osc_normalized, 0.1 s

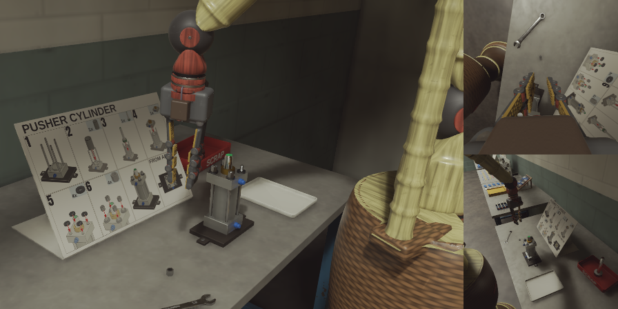R 331 417 216, 1 0 -100, 75 66 1, 28. Base. Camera -470 909 641, 74 -56 -37, -58 -81 9

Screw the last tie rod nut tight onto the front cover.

[-0.022, 0.032, -0.154, 0.001, 0.000, 0.023, 0.57, 0.000, 0.000, 0.000]
